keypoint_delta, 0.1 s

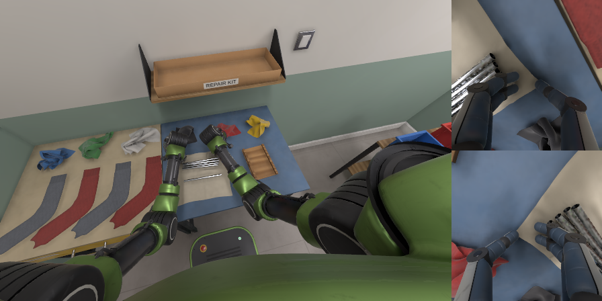R -34 807 493, -1 100 -2, -52 -2 -85, 25, tips 0 -22 145, 12 21 146, -12 21 146. L -266 806 443, 2 100 -1, -85 2 52, 26, tips 0 22 146, 12 -21 147, -12 -21 147. Base. Camera 1604, 0 85 52, 100 0 0

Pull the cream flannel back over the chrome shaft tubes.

R500501499497499496502499503t500504500i500496500m500496500 L502501500504499497495500502t500496500i500504500m500505500 B500500500
